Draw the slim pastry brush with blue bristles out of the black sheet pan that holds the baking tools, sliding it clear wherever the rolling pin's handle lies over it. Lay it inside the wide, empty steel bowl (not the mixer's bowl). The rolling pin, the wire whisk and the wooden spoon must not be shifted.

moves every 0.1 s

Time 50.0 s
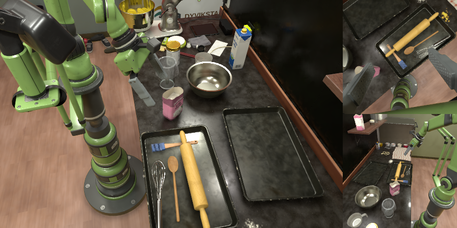C548 R492620379546588486474499404104

R500500500500500500460
R500504500498499501460
R501512500496498503460
R503525503496495504460
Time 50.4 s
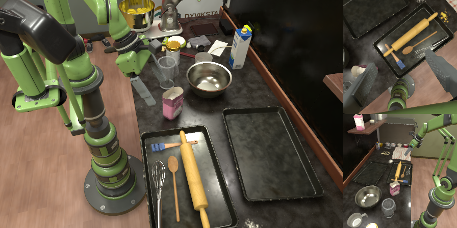C548 R492624379544588484476495403085

R506540506499493504460
R508550508501490502460
R509555509502489501472
R508557509503488500500
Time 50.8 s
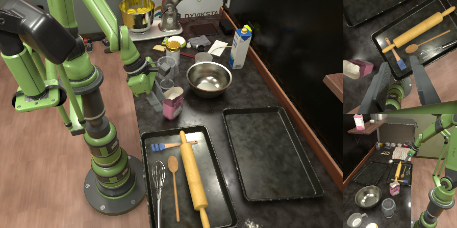C548 R495641382543590490487495401037

R508556509503488500500
R509556509502488500500
R509556509502489500500
R509556508502490501500
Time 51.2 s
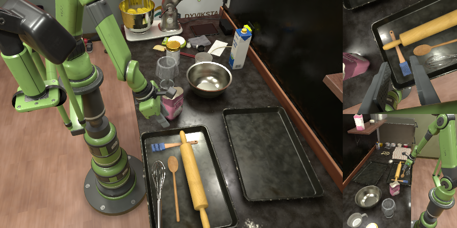C548 R499667386543590502505499400036

R508557507501490501500
R509555505500492500500
R508552503500494500500
R507542502500496500500
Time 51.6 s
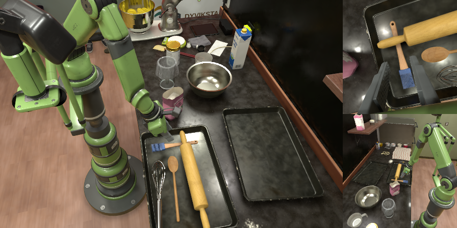C548 R502687388541591507515501401036

R505529502499497500500
R503515500
R501506500
hold
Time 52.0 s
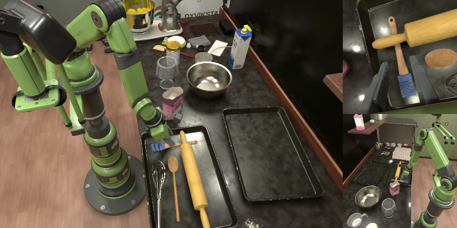C548 R503695389541591507517500402036

hold
R500500500500500500492
R501504500500500499500
R502509501501500498500
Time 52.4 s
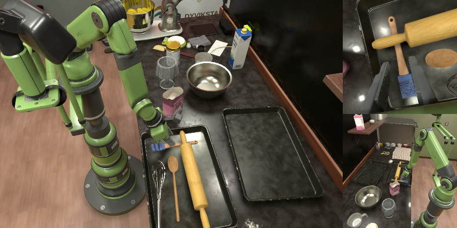C548 R503696389542590507517500402029

R504514501501500497500
R504517501500500496500
R503516500
R502513500
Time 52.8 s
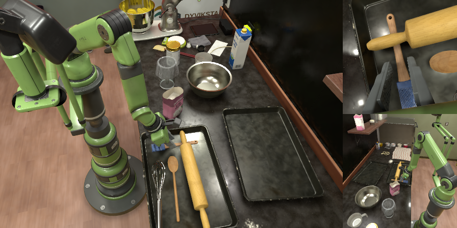C548 R504702389545589508517500402028

R502510500
R501508501501500500500
R500504500
R500502500
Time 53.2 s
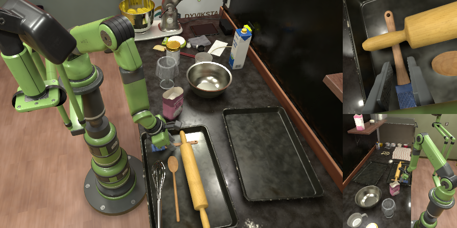C548 R505705389546589508517500402028

hold
R500500500500500500496
R500500500
R500500500500500500480
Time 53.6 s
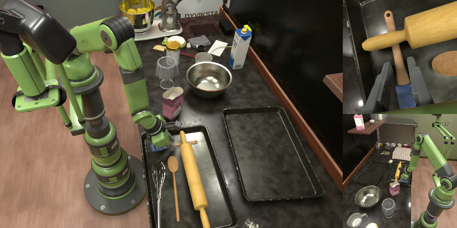C548 R505705389546589508517500402023

hold
hold
hold
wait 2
R497500499
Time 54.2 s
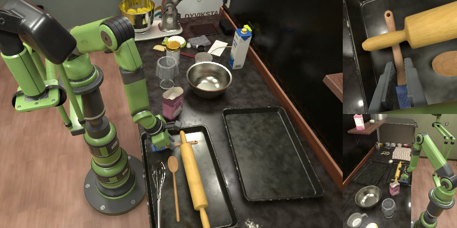C548 R505705389546589508517500402018

R494499497500501500500
R492499495499501501500
R492498494499501503500
R491497492500501504500
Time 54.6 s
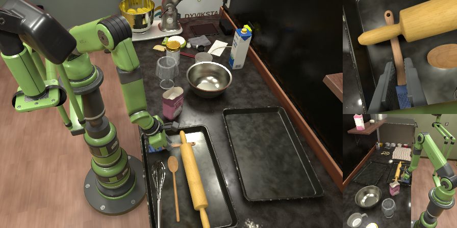C548 R502705387544590507516500401018

R490496491500500505500
R489494493499498507500
R488492494498497509500
R487493496498498508500
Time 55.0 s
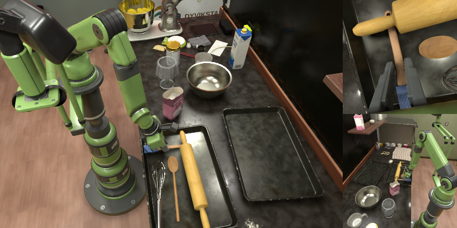C548 R497702384534594507519500402018

R486495498499500505500
R485497502499502504500
R486497504499502503500
R486498506500501504500
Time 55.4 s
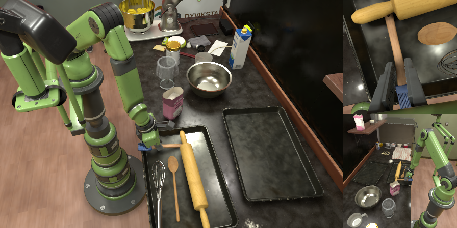C548 R491701385529595505517500401018

R486497505500500503500
R486493504500500503500
R486488503
R489482502500500499500
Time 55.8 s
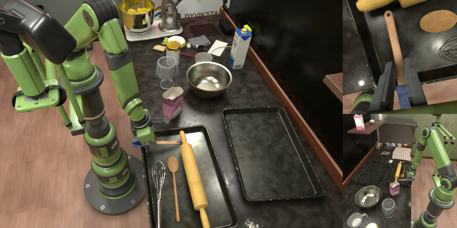C548 R486697386526596505517500401018

R493477502500499496500
R501469507500499495500
R508463513500498496500
R513457519499497496500
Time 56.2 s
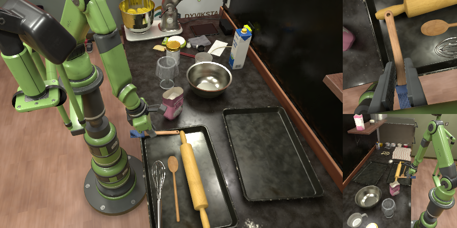C548 R486686389531595505518499402018

R515452521500497494500
R516450523501497494500
R516450524502496494500
R518453527502495495500
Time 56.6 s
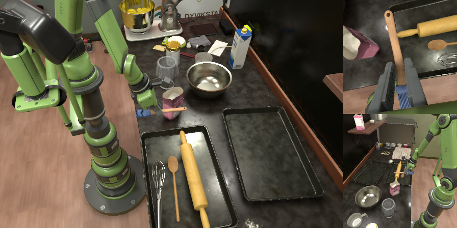C548 R493664399539592507524498403018

R520457531502495496500
R523464537501495497500
R526472541501495498500
R528482545502495499500
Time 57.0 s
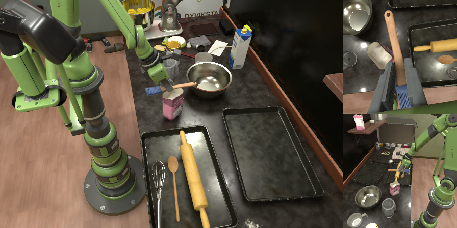C548 R503650414542590511530498405018

R529490547502495500500
R530496549502495500500
R530500549501495500500
R529506548501496500500
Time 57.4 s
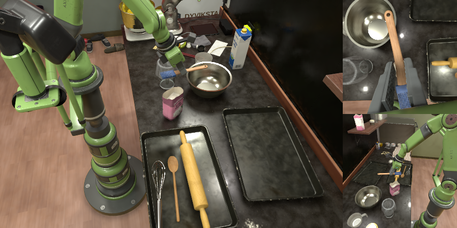C548 R514649434540590515537499407018

R529512548501496500500
R528520545502497500500
R526527541501497500500
R524535537500498501500
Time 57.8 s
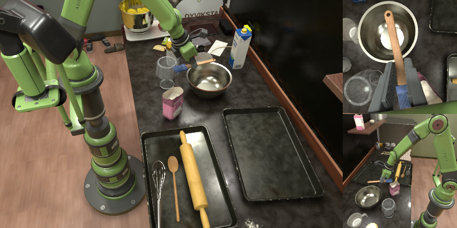C548 R525658452539590518541500409018

R520540531
R515543524500499501500
R512542518
R508531511
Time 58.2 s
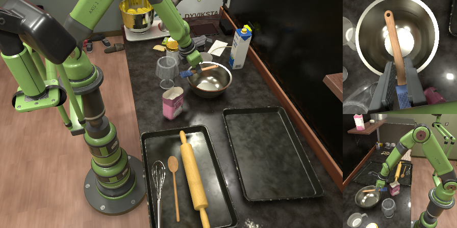C548 R531674461537591518543501410018

R505520506
R502509502
hold
hold
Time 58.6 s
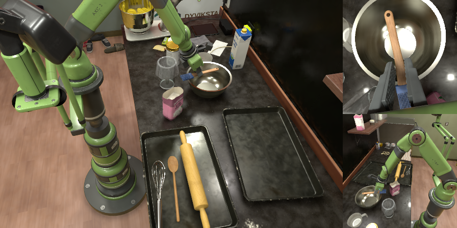C548 R532678462538591518543500410018

R500502501499500502500
R501504501498500504500
R502507502497500507500
R503509501496500509500
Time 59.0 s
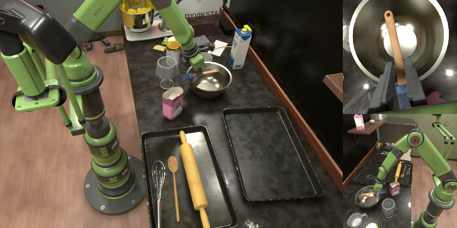C548 R532680463531594515543501410018

R504512501494500511500
R504513501493500513500
R505514502493500514500
R505514502493500514500
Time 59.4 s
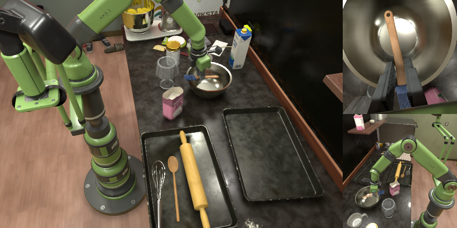C548 R534685464514599507543500410018

R504513501493500513500
R503511501494501512500
R503510501496500509500
R503510502498500506500
